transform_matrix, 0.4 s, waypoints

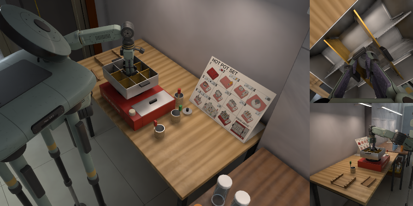R 649 30 201, -1 1 -100, -85 -53 0, 22. Base. Camera -291 -768 1080, 61 41 -68, 56 -83 0
matrix: 0.527 -0.850 -0.007 0.649 -0.850 -0.528 0.007 0.030 -0.010 0.002 -1.000 0.201; gripper: 0.022
base: 0.000 0.000 0.000

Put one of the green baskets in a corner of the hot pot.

matrix: 0.527 -0.850 -0.006 0.649 -0.850 -0.527 0.007 0.030 -0.009 0.002 -1.000 0.241
